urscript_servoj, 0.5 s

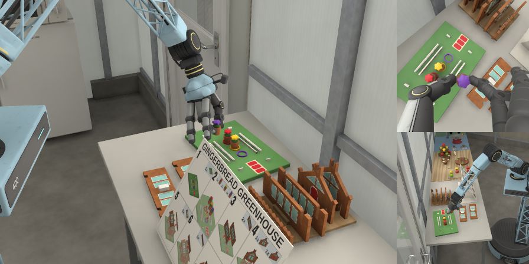R joints -57 50 -14 96 154 -38 8, 638 431 136, 33 -30 -90, -50 -86 10, 25, tips 0 -26 175, 30 110 169, 0 23 178, -30 109 169. Torso joints 620. Camera 550 -838 879, 2 86 -52, 100 -4 -2
servoj([-0.9901, 0.8702, -0.2503, 1.6722, 2.6884, -0.6565, 0.1334])
rq_move(212)
set_thumb([0.000, -0.026, 0.175])
set_index([0.030, 0.110, 0.169])
set_middle([0.000, 0.023, 0.178])
set_ring([-0.030, 0.109, 0.169])
set_torso([0.620])

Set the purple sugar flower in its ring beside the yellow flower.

servoj([-0.8117, 1.0637, -0.1282, 1.3163, 2.7026, -0.9146, 0.3000])
rq_move(239)
set_thumb([0.000, -0.021, 0.174])
set_index([0.030, 0.102, 0.173])
set_middle([0.000, 0.016, 0.176])
set_ring([-0.030, 0.101, 0.174])
